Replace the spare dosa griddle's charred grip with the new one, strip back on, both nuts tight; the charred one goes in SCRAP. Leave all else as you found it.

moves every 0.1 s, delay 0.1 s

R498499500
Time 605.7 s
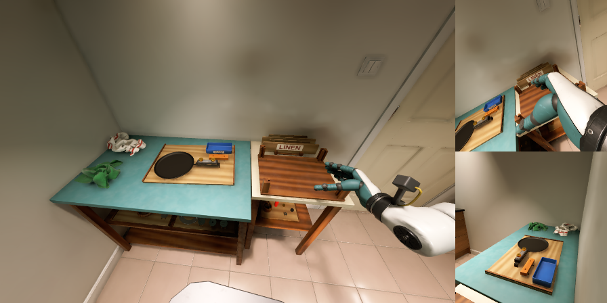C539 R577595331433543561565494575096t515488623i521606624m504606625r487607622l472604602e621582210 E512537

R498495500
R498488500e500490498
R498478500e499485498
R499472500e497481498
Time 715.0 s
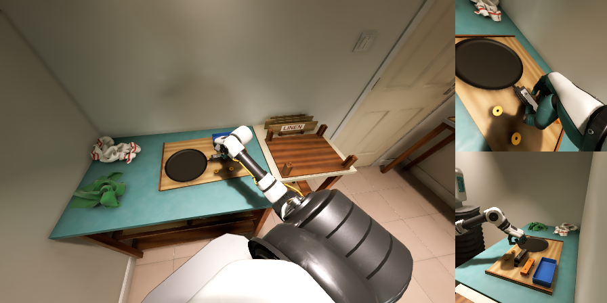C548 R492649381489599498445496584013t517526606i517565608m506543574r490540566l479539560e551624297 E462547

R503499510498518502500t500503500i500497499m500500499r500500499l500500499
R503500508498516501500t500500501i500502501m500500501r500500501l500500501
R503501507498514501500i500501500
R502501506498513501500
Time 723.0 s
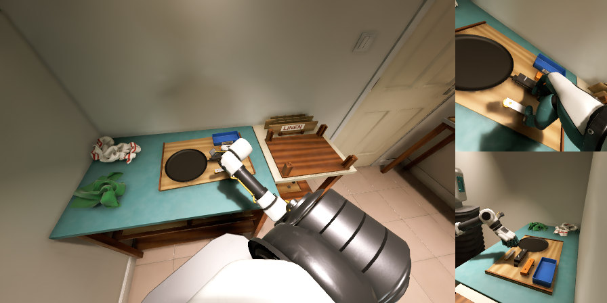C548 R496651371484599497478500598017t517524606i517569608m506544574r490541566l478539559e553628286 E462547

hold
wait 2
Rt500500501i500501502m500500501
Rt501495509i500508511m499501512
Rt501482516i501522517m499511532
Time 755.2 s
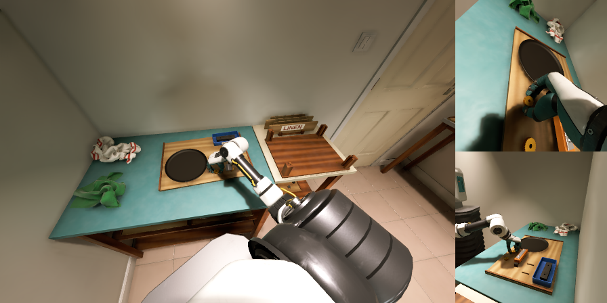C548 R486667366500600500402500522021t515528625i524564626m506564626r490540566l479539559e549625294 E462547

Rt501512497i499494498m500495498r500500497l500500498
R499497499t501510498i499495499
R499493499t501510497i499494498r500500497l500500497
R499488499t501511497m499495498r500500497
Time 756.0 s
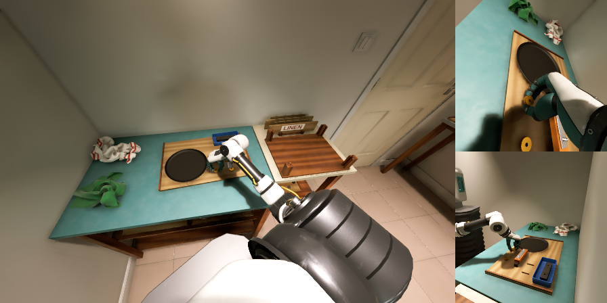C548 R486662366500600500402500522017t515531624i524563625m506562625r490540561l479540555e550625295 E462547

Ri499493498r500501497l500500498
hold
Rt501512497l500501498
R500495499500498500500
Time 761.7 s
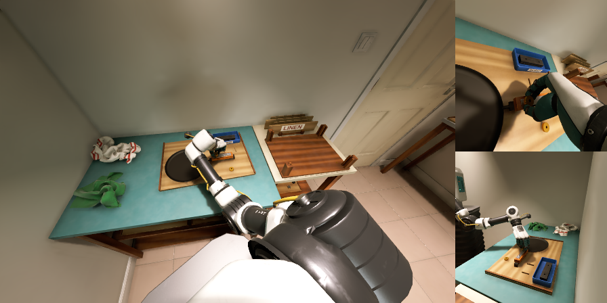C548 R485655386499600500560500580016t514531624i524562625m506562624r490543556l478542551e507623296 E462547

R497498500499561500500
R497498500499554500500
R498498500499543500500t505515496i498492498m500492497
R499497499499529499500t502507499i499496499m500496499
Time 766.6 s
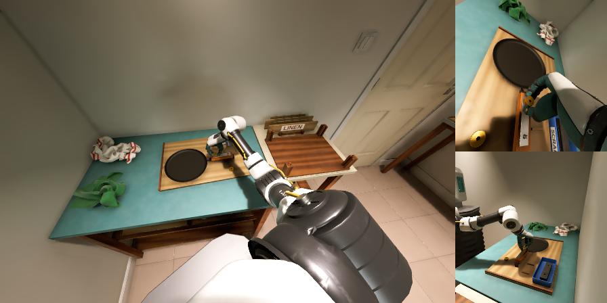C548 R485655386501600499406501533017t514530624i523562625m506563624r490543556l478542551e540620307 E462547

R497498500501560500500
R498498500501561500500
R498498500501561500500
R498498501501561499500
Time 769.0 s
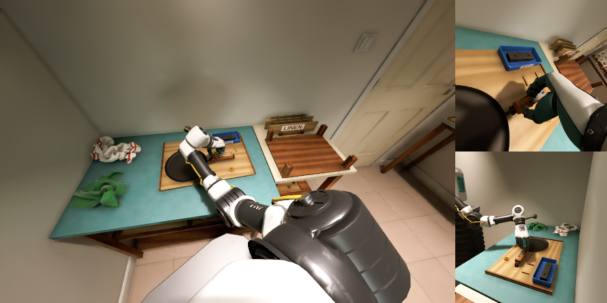C548 R485654387500600500552500585031t514524625i524570626m506570625r490540562l479539557e510624295 E462547

R500498499500440500500l500500502
R500498499500440500500r500500501
R499498499500439500500
R500498498500439500500
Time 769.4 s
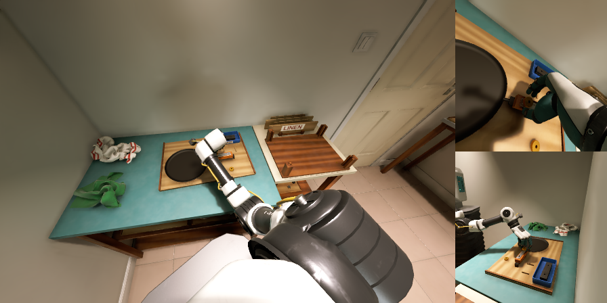C548 R485654387500600500486500599032t514523625i524570626m507571625r490540565l479539559e523627294 E462547

R500498498500439501500
R500498498499440501500
R499498499499441501500
R499498499499442500500
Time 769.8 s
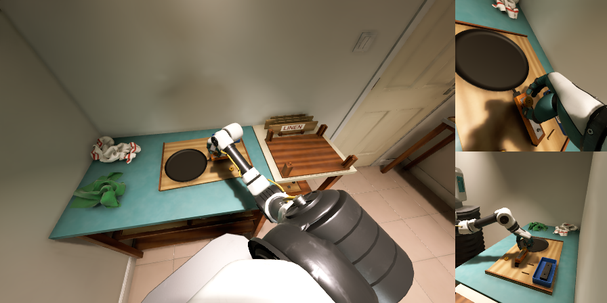C548 R484654386501600501414500551032t514523625i524570626m507571625r490540566l479539559e539620307 E462547

R499498499499443501500
R500498499499444500500
R500498499499448501500t501503500i500498500m500499500
R499498498500456500500t501509498i499495499m500497499r500500499l500500499
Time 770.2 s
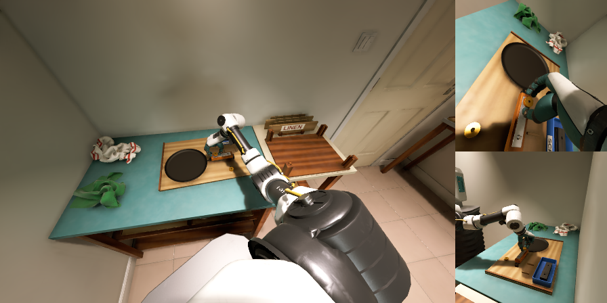C548 R485655386501600500401501488032t514523625i524570626m507571625r490540566l479539559e533611317 E462547

R499498498500468500500t501504499i500498499m500499499r499500500l501500500
R500498497500483500500t501508498i500495499m499496499r500500499l500500499
R500497498500494500500t501514497i500494499m499494499r500500497l500500497
Rt501517495i499493498m500493498l501500497
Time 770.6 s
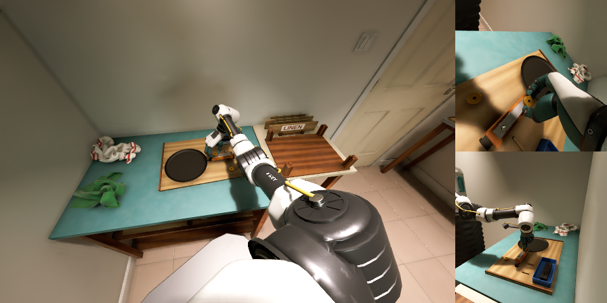C548 R485655386500600500416500446025t516527624i524566625m506569624r490540565l479539559e521600326 E462547

Rt501513497i499497499m500497499r500500497
Rt501513496i499495498m500498499r500500497l501501498
Rt501514496i499493498m500496499l500500498
Rr500500497l500500498
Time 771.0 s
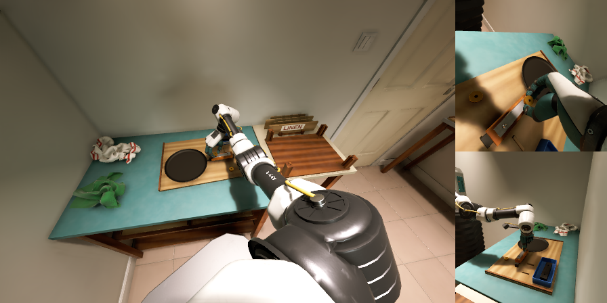C548 R485655386500600500416500445019t515530624i523564624m506564623r490540561l479540555e521600326 E462547

Rt501515496r500501497l500500498
Rl500501498
Rr500501498l500501498
R498498498500502500500t502516495r500501498
R498498498500511500500l500501499
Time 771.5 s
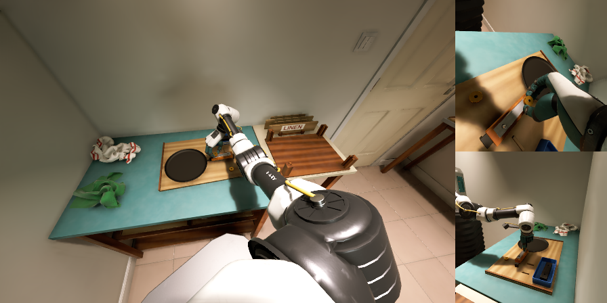C548 R485655386500600500416500445018t515530624i523563624m506563623r490541558l479541552e521600326 E462547

R498498498500524500500
R498498498501538500500r499501499l500501499
R498498498501549500500
R498498498501555501500
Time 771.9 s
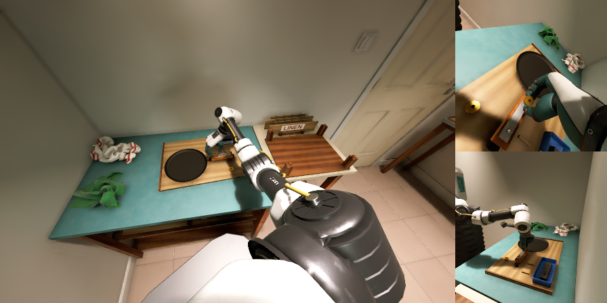C548 R485655386501600500403501476018t515530624i523563624m506563623r490542556l478542551e532610318 E462547

R498498499501558501500
R498498499501558501500
R497497500501559501500
R498497500501559501500
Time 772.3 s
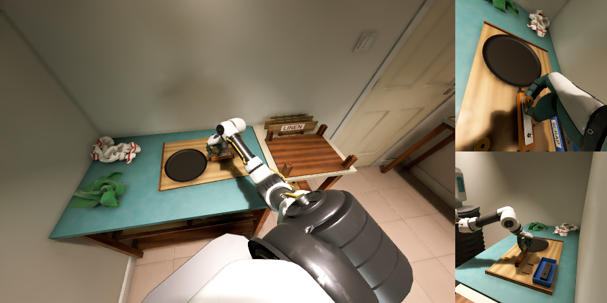C548 R485655387501600500408501540017t514531624i523563624m506563623r490542556l478542551e539619308 E462547

R498497500501561501500
R499497500501561500500
R499497500501562500500
R499497501501562500500t504515496i499494499r500501500
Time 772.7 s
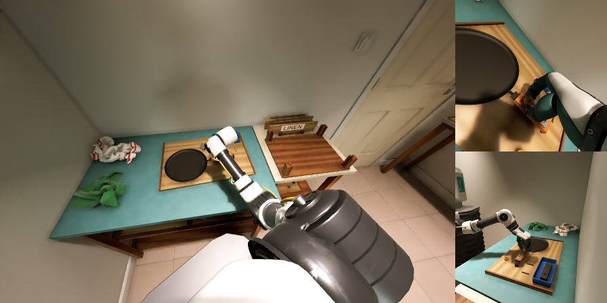C548 R485655387500600499462501592017t514531624i523563624m506563623r490542556l478542551e529627296 E462547

R500498500502562499500
R500497500501562499500
R500497500501561499500
R501497500501562499500
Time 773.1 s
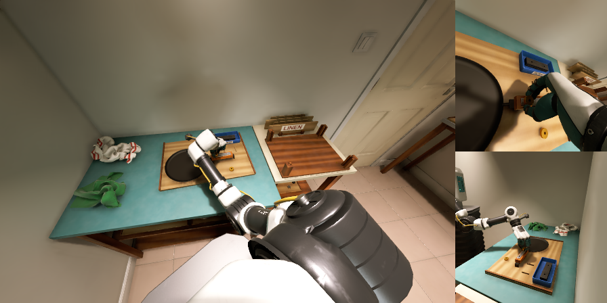C548 R485655387500600499539501592017t515531624i524563625m506563624r490543556l478542551e511625295 E462547

R501498500501562499500
R501497499501557499500
R501497499501547499500
R502497499501533499500t502507498i499496499m500498499
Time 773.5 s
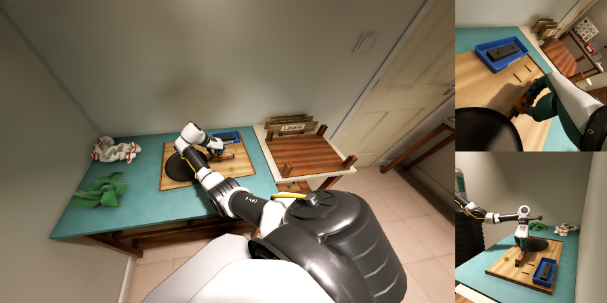C548 R485655387500600499595501530017t515531624i524563625m506564624r490543556l478542551e496609308 E462547

R502497499501519500500t500499500i500499500m500499500
Rt500498500i500502500m500502500
R501497498500499500500t500497500i500505500m500505500
R500497499500489500500t500497500i500505500m500505500
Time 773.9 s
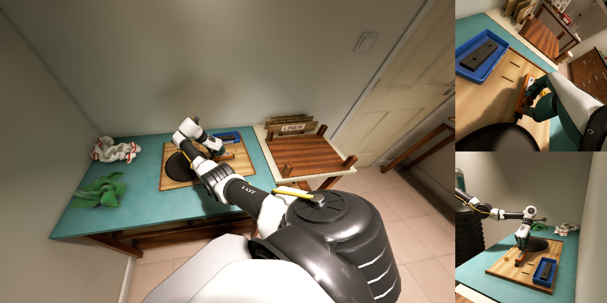C548 R486655386500600500600500507021t514528624i524564625m506564624r490543556l478542551e494605311 E462547

R500497499500478500500m500502500
R499497499500465500500
R499497498501453500500t500498500i500501500m500500501r500499502l500499502
R500498498501444500500i500501500m500502501r500499504l500499503
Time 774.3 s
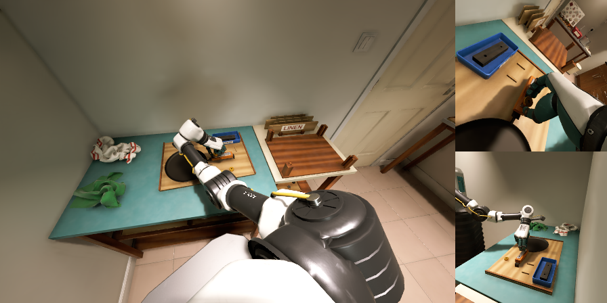C548 R485654387500600499595500532028t514525624i524568625m506568624r490543556l478542551e497611306 E462547

R500498498501440500500t501498500i500501500m500502501r500497505l501498506
R500498499500440500500i500501500r500499506l500499504
R499498499500440500500r500500504l500500502
R500498499500440500500m500501500r500501503l500500502
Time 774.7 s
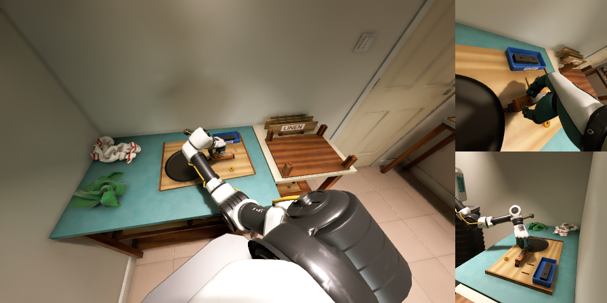C548 R485654387500600499538501592031t515523624i524570625m506569625r490540562l478540556e514626294 E462547

R500498499501439500500r500500502
R499498499500439500500r500500502
R499499498500440501500l501500501
R499498498500440501500r500499501
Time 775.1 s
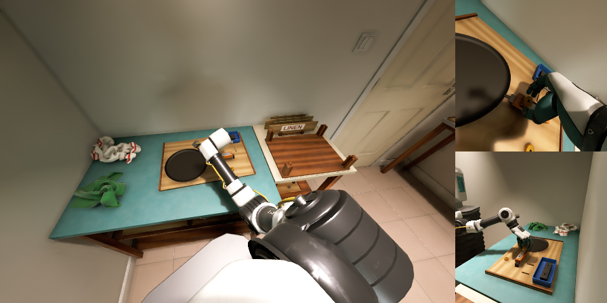C548 R485654387501600500461500592032t515523624i524570625m506570625r490541565l478540558e532626297 E462547

R499499499499439501500
R499498500499440500500l500499501
R499498500499441501500
R499498499499443501500
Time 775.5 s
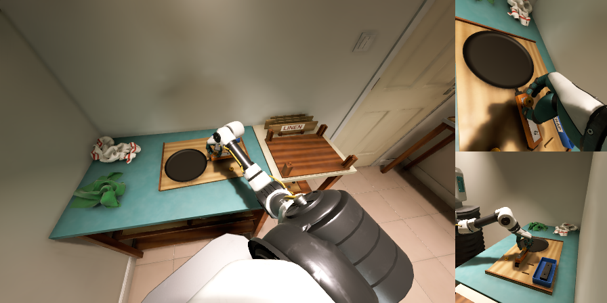C548 R484655386501600501407501537032t515523624i524570625m506570625r490540566l479539559e539618310 E462547

R500498499499444501500
R499498498499447500500t500501500
R499498498500454500500t500506499i500498500m500498500
R499498498500465500500t500501500i500500501m500500501
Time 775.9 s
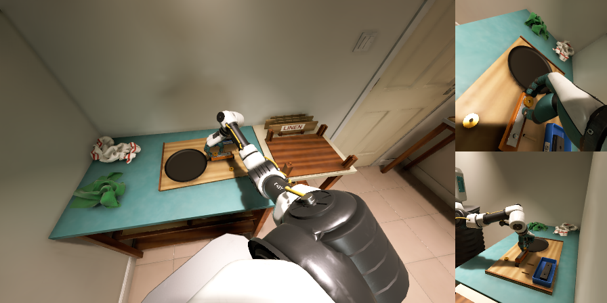C548 R484655386500600500406500467031t515524624i524570625m506570625r490540566l478539559e526605323 E462547

R500498498500481500500t500506499i500497500m500498500r500500499
R500497498500492500500t501511497i499495498m500495498r500500497l501500498
Rt501516496i499492498m500493497
Rt501511498i499497499m500496499r500500497l501501497
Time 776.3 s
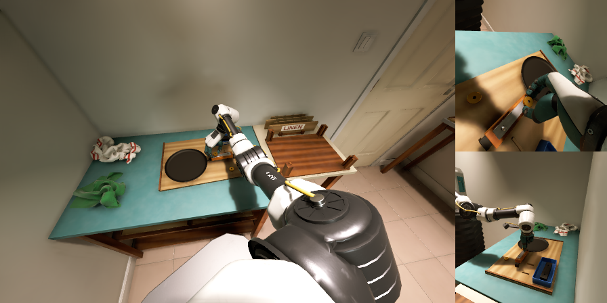C548 R485655386500600500417500445023t515528623i523566624m506567624r490540564l479539558e521600326 E462547

Rt501512497i500498500m500498500r500500497l501501497
Ri500497499m500498500
Rt501514496i500494499m500495499r500500497l500500498
Rr500500497l500500498
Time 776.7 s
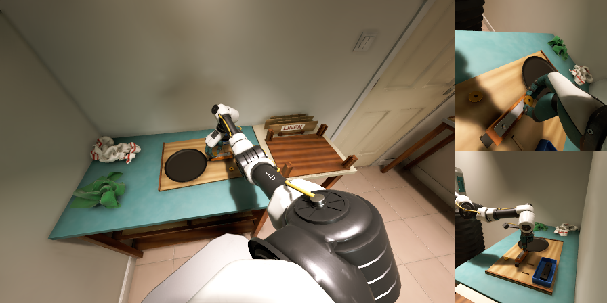C548 R485655386500600500417500445018t515530624i523564624m506563623r490540561l479540555e520600326 E462547

Rt501515496i499494499l500500498
Rr500501498l500501498
R498498497500501500500r500501498l500501498
R498498498500509500500t501516495
R498498498500522500500r500501499l500501499
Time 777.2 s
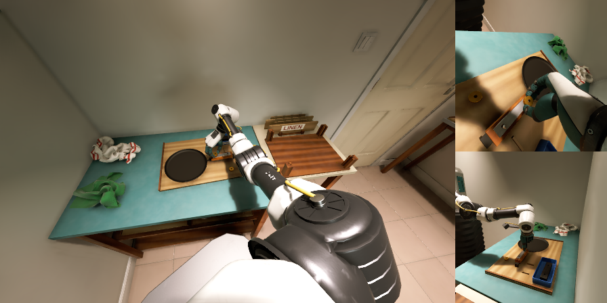C548 R485655386500600500417500445018t515530624i523563624m506562624r490540558l479541552e520600326 E462547

R499498498500536500500
R499498498501548501500t502516495r499502499
R498498499501554501500
R498498499501557501500
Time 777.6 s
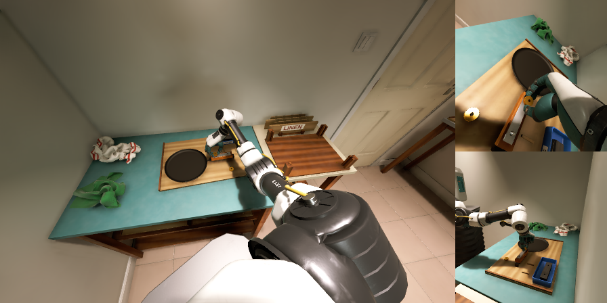C548 R485655386501600500400501491017t514530624i523563625m506563624r490542556l478542551e535613315 E462547

R498498499500558501500
R498498499500558501500
R498498500501559500500
R498498500501560500500
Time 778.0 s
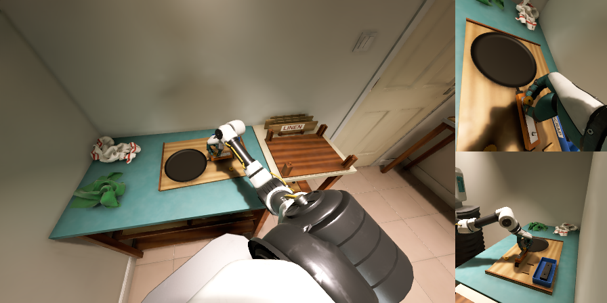C548 R484655387500600499421501561017t514530624i523563625m506563624r490542556l478542551e537623302 E462547

R498498500501562500500
R499498500501562500500t504515495
R499498500501562499500
R500498500500562499500
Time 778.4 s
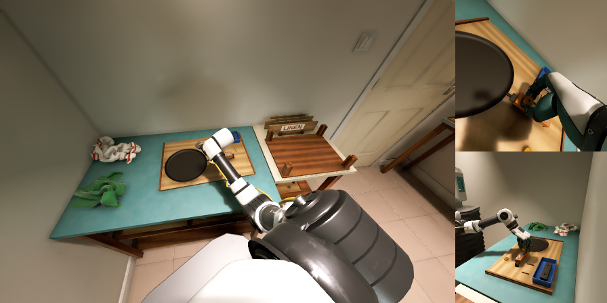C548 R485655387499600499489500599017t514531624i523563625m506563624r490542556l478542551e521627293 E462547

R500498500500561499500
R500498500500561499500
R500498500500562498500
R500497500500562499500
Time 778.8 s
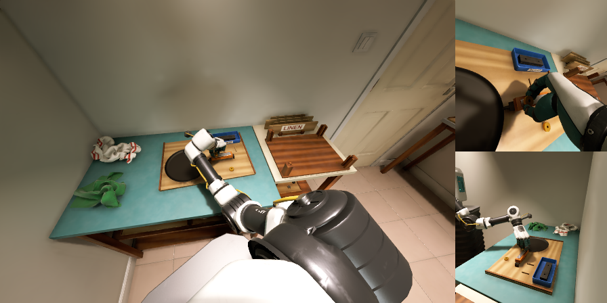C548 R485655387499600500555501584017t515531624i523563625m506563624r490542556l478542551e508623296 E462547

R500497499500558499500
R501497499500549499500
R501497499500536499500t503509498i500496499m500497499
R502497499500522499500t500501500i500499500m500499500
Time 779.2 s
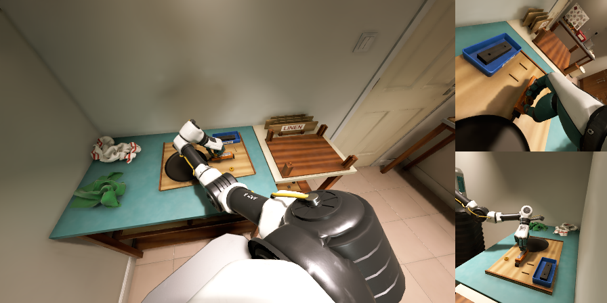C548 R485655387499600500597501524017t515531623i523563625m506563624r490542556l478542551e496609308 E462547

Rt500498500i500502500m500502500
R501497499499500500500t500497500i500504500m500504500
R500497498500491500500t501497500i500505500m500505500
R500497498500481500500i500503500m500503500
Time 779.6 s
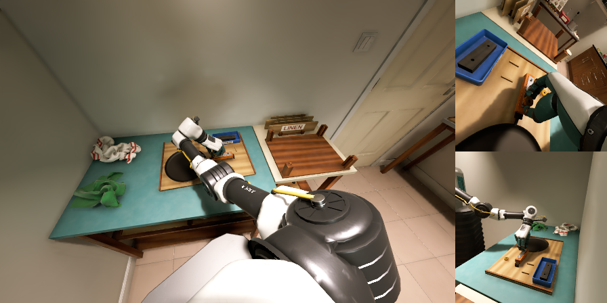C548 R485655387500600500600500507024t514527624i523566625m506566624r490542556l478542551e494605311 E462547

R500498498500468500500
R499497499500455500500t500498500i500501500m500501500r500500503l501498502
R499497498500445500500t500498500i500502500m500502501r500499504l501497503
R500498498500441500500r501497504l500498505
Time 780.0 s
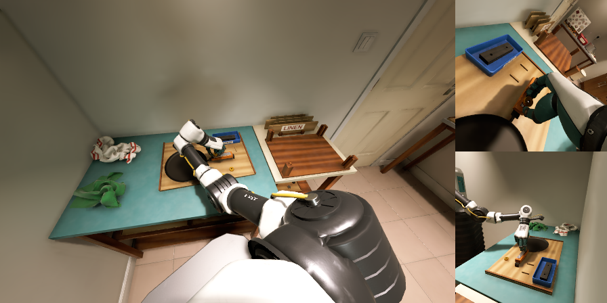C548 R485654387500600500586500550028t515525624i523568625m507568624r490542558l478541552e501617301 E462547

R501498498501439500500r500499505l500499504
R500498499501439500500i500501501
R499498499501439500500t500499501r500500504l501500502
R499498499500439500500m500501500r500500502l501500502
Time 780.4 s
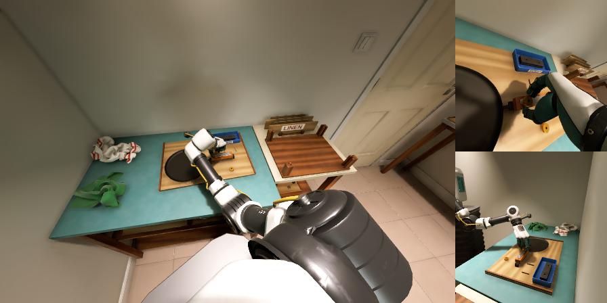C548 R485654387500600500534500594031t515524624i524570625m507570625r490541563l478539557e512625294 E462547

R499498499500440500500r500500502
R499498499500439500500r500500502l500500502
R499499499500439501500
R499499499499439501500
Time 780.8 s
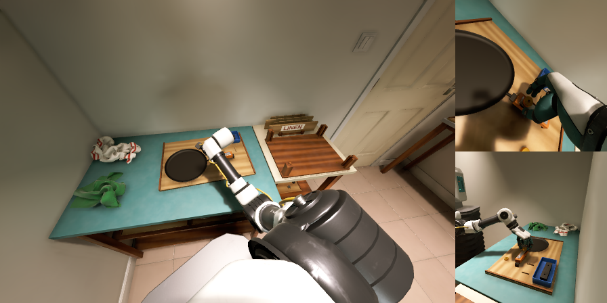C548 R485654386501600500448500585032t514523625i524571626m507570625r490540566l479539559e534625299 E462547

R499498499499440501500
R499497499499440501500
R499497499499442501500
R499498499499445501500
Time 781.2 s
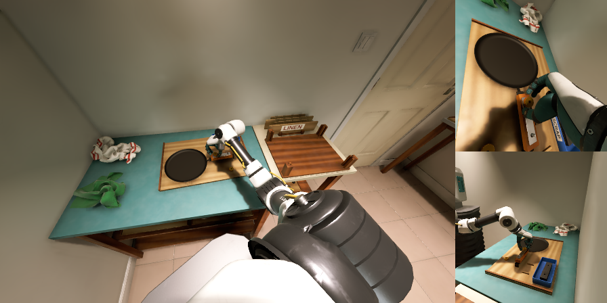C548 R484655386501600501405501532032t514523625i524571626m507571625r490540566l478539560e539618309 E462547

R499499499499447500500t501503500i500497500m500497501
R499498498500453500500t501506499i500497499m500499500r500500499
R499497498500461500500t500503499m500497500r500500499
R500498498500476500500i500499500r500500499
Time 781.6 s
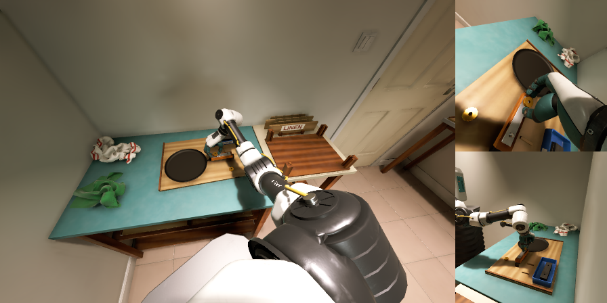C548 R484655386500600500409500459027t515526625i523568625m507569625r490540566l479539560e524603324 E462547

R500497498500489500500r500500501
Rt500501500r500500501
Rt500499500i500496500m500496500
Ri500495500m500495500
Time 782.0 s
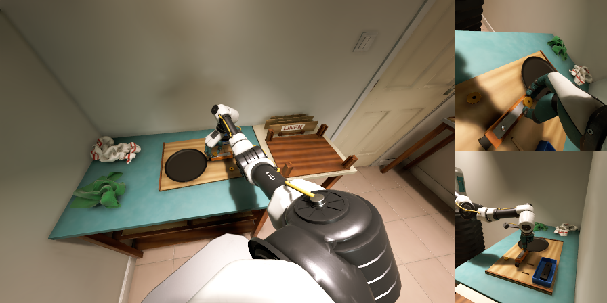C548 R484655386500600500416500445027t515526624i523567625m507567625r490540566l479539560e521600326 E462547

Ri500495500m500495500
Rt501505499i500499499m500500499r500500499
Rt500503500i500498500m500499500
Rt500501500i500499500
Rt500505499i500497499m500497499l500500499
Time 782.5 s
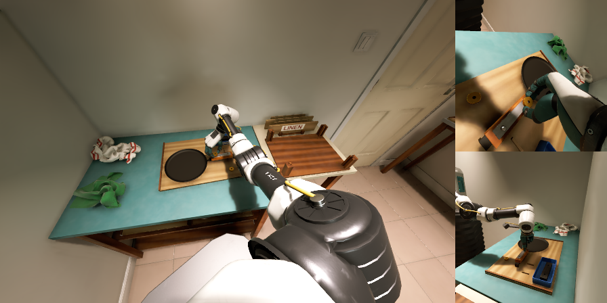C548 R484655386500600500416500445021t515526624i524562625m506562625r490540566l479539560e521600326 E462547

Rt501512497i499494498m499495498r500500497l501500497
Rt501511497
Rt501511498m500496499r500500497l501501497
Ri499495499m500496499r500500497l501501497
Rt501511498i499494499
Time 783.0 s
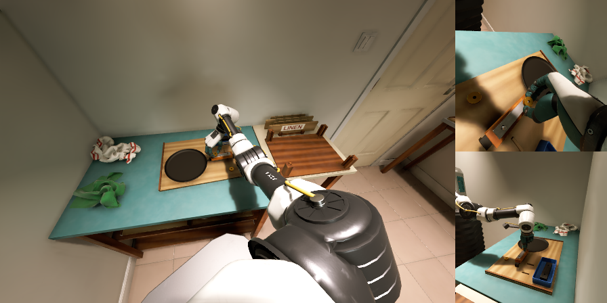C548 R484655386500600500416500445018t515528624i523561625m506560624r490540563l479539557e521600326 E462547

Rt501512497m500495498r500500497l500500498
Rr500500497l500500498
Ri499494498l500500498
Rr500501498l500501498
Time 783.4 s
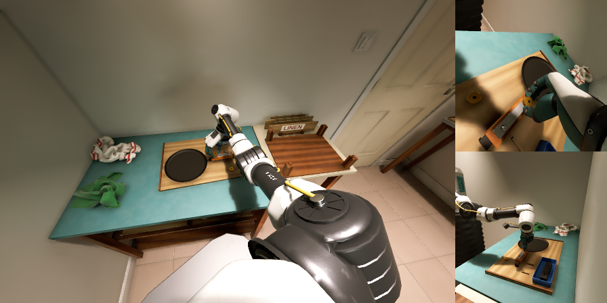C548 R484655386500600500416500445017t515528624i523561625m506560624r490540559l479540554e521600326 E462547

R500499497
Rr500501499l500501499
hold
Rt502515496i499494498m500495498r499501499l500501499
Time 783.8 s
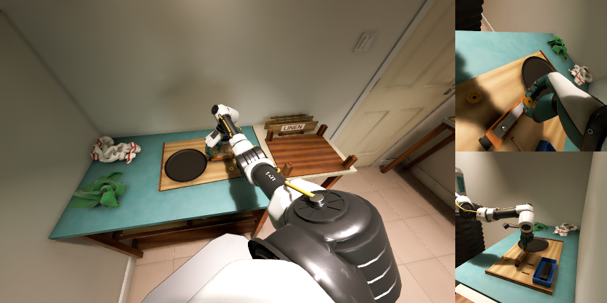C548 R484655386500600500416500445017t514528624i523560625m506560624r490542557l478542551e521600326 E462547

Rt502517495i499493498m499494498
Rr499501499
R499498498500506500500r500501499
R499498498500517500500
R499499499500532500500
R500499499500545500500
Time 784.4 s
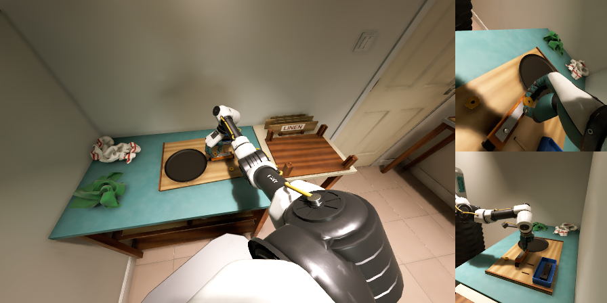C548 R484655386501600500407501463017t514528624i524560625m505559624r490542556l478542551e527606322 E462547

R500499499500554500500
R499499499500558501500
R499499499501559501500
R499498499501559501500
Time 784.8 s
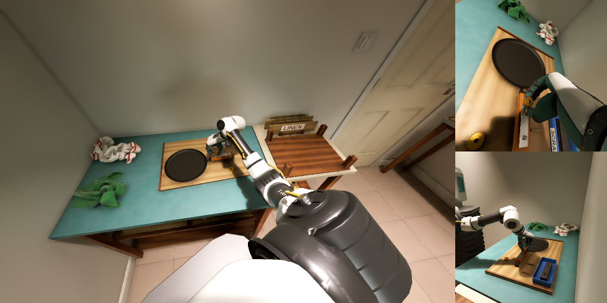C548 R484655387501600499403501525017t514528624i524560625m505560625r490542556l478542551e537615313 E462547

R499498499501559500500
R500499500500560500500
R500499500500561500500
R500499499500561499500
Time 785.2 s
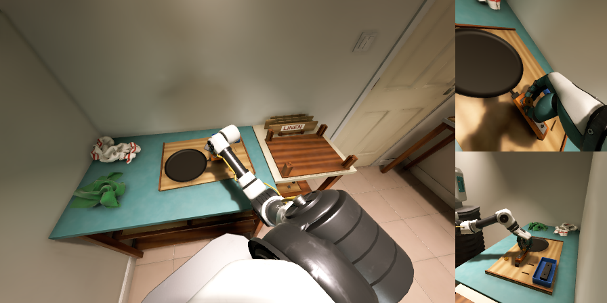C548 R484655387499600499457500590017t513529624i524560625m505560625r490542556l478542551e531626297 E462547

R500498499501561499500
R501498499500562499500t504515496i499492497m500493497r500501500
R501498499500562499500
R500498499500562499500
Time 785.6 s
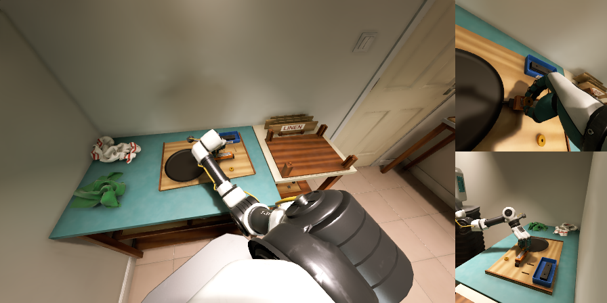C548 R485655387499600499525501597017t514529624i524560625m505560625r490543556l478542551e517627293 E462547

R500498498500562498500
R500498498500562499500
R500498498500560499500
R500498498500550499500
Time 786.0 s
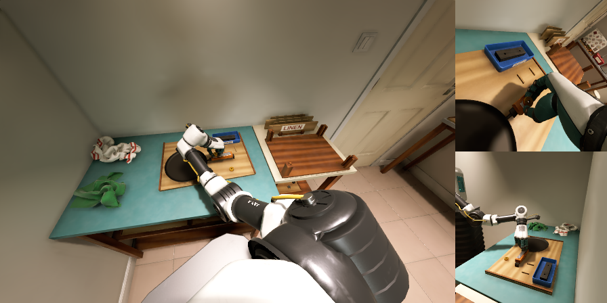C548 R485655387499600500591501541017t514528624i524560625m506560625r490543556l478542551e499614304 E462547

R500497498500539499500t502511497i499494498m500495498
R500497498499524499500t501503499i500498499m500498499
R500497498499512500500t500499500i500501500m500501500
R500497499500501500500t500497500i500503500m500503500
